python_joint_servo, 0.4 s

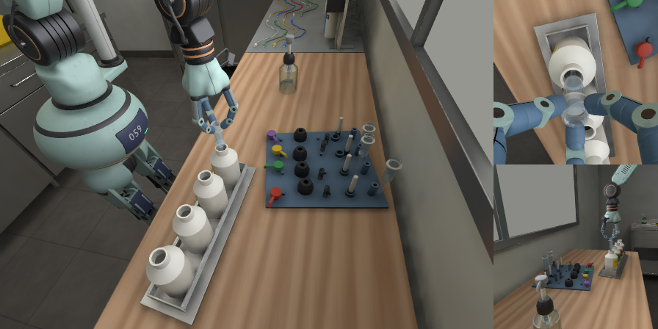R joints 11 21 115 -3 39 39, 436 -96 219, 2 -5 -100, 67 -74 5, 19, tips 0 -18 145, 15 8 145, -15 8 145. Torso joints 318. Base. Camera 642 -504 556, -23 64 -73, 97 23 -10
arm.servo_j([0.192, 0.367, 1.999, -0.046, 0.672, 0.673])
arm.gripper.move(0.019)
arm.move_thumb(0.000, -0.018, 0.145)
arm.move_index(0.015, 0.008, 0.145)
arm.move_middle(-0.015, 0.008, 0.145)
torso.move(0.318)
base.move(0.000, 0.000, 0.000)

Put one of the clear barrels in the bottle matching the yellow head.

arm.servo_j([0.191, 0.414, 2.015, -0.050, 0.607, 0.680])
arm.gripper.move(0.004)
arm.move_thumb(0.000, -0.013, 0.143)
arm.move_index(0.006, 0.004, 0.140)
arm.move_middle(-0.006, 0.004, 0.141)
